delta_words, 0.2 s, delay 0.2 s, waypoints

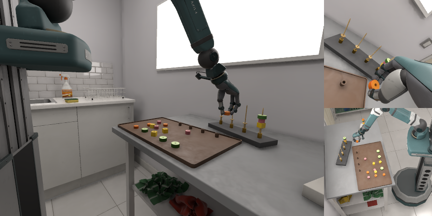R 277 112 632, 0 100 0, 97 0 25, 21, tips 16 28 124, 24 64 125, 6 64 125. Base. Camera 257, 0 16 99, 100 -2 0

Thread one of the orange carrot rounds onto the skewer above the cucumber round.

R right 92 up 44 away 7 ccw 3 close 15t500505499i499499500m500497499 B500500500
